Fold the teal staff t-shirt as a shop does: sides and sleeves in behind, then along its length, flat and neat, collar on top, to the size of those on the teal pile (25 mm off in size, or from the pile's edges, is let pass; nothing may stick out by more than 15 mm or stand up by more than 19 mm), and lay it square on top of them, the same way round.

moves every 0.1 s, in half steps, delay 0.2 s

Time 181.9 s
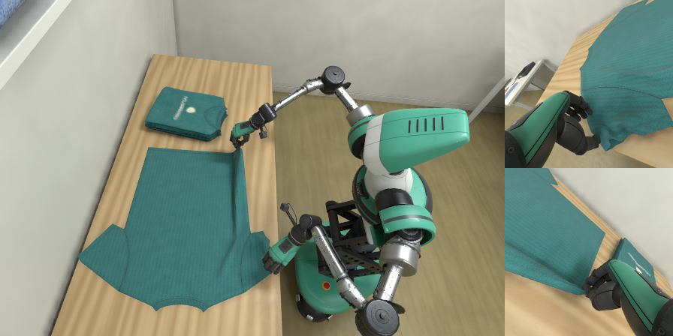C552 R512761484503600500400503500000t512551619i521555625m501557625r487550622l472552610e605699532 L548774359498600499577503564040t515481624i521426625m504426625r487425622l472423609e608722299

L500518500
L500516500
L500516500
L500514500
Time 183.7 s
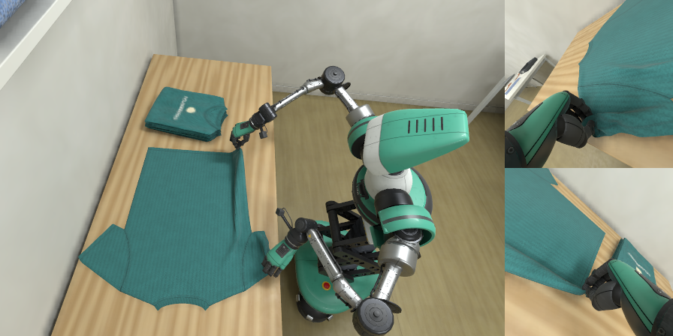C552 R512761484503600500400503500000t512551619i521555625m501557625r487550622l472552610e605699532 L547781358498600498574503567001t517455618i521440623m504437623r487435622l472433609e607724300

L496504496t500490496i500511497m501504499r500504500l500503500
L496504496t501489495i499512496m501504499r500504500l500503500
L496506496t501488495m500504499l500503500
L497506494i499512496r500502500
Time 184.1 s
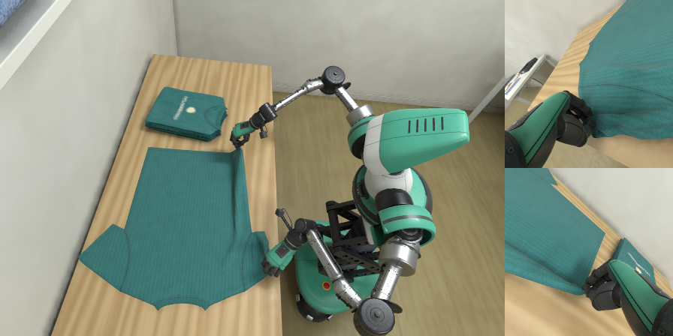C552 R512761484503600500400503500000t512551619i521555625m501557625r487550622l472552610e605699532 L547781357498600498574503567000t517455619i521440624m504441623r487440622l472438609e608724300

L497506494t501487495i500513496m500504499
L497506494r500502500l501502500
Lt501487494i499514495
L497506497t501486494m500505499r500502500l500502500
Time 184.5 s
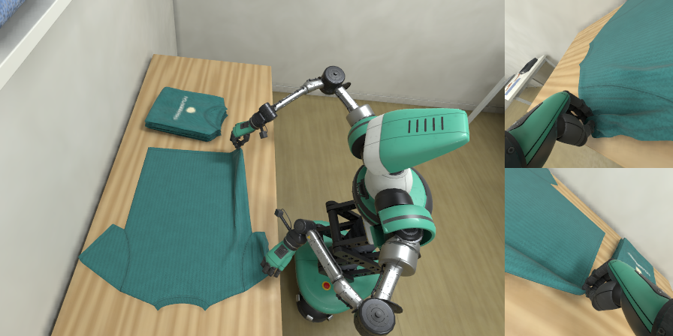C552 R512761484503600500400503500000t512551619i521555625m501557625r487550622l472552610e605699532 L546781356498600498574503567000t517454620i521440625m504442623r487443622l472441609e608724300

L496506496
Li500515495
Lt501485493r500501500l500501500
Lm501505498
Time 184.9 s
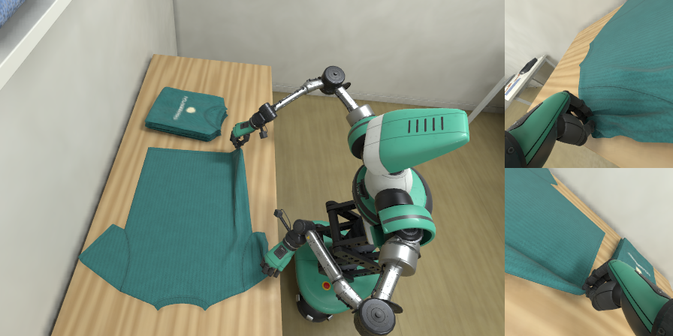C552 R512761484503600500400503500000t512551619i521555625m501557625r487550622l472552610e605699532 L545781356498600498574503567000t517454620i520440625m504443624r487445622l472443609e608724300

Li499516494r500501500l500501500
Lr500501500
Li498516494m500505498
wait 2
Rt508526483i498478489m504487494 L501506499t501484493l500501500
Rt507523486i498480490 L501504499
Rt507521488i498481491m503488494 L501498499501502499500
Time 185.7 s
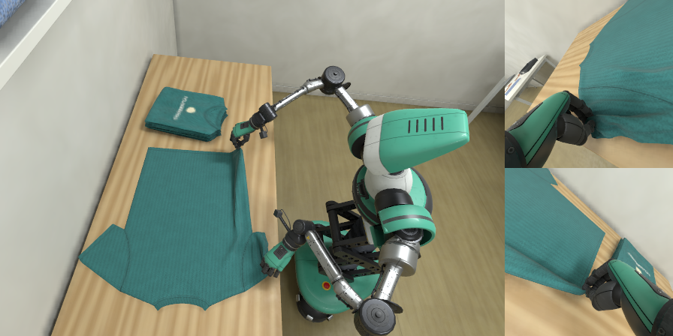C552 R512761484503600500400503500000t512551619i521555625m501557625r487550622l472552610e605699532 L545780356498600498574503567000t517454620i521440625m504444624r487446622l472444609e608724300

Rt505519489i496483492m501488494 L501492499i499517494r500501500
Rt504518490i495484493m500489495 L499486499501504499500m500506498
Rt505517491i498484493 L499480499501506499500t501484492
Rt508516492 L497474497501506499500t501483492r500501500l501501500
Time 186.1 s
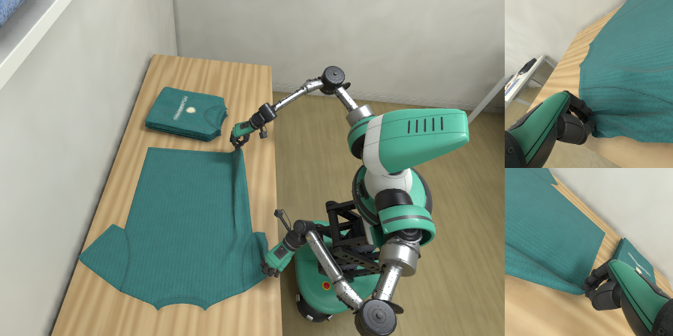C552 R512761484503600500400503500000t512551619i520555625m504558626r487550622l472552610e605699532 L545780355498600499575502566000t517454621i521440626m504444624r487447622l472445609e609724299

Rt508516492r500499500 L496470499501506499500i499518494
Ri499484493 L494466497501508499500i499518493
L491462497501510499500t501482492m501506498r500501500l500501500
L491460497501512499500m501506497
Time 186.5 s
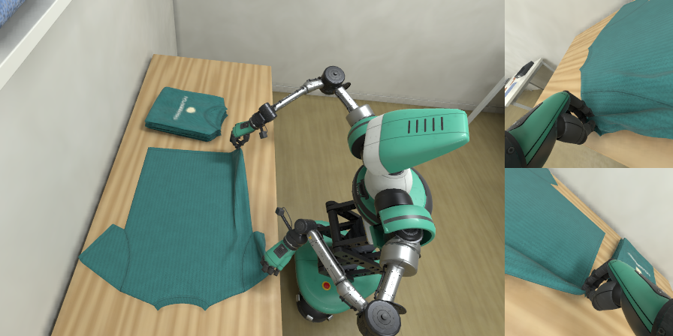C552 R512761484503600500400503500000t512551620i521555625m504558627r487550622l472552610e605699532 L544774355499600500578501562000t517454621i521440626m504445624r487448622l473446609e610722298

L489460497500512500500i498519493
Ri498485494 L483458498500514500500t501482491m500507497r500501500l500501500e504482498
Rt506515493 L479458499500514500500e503480497
Rl500499500 L474456498500514500500t501481491
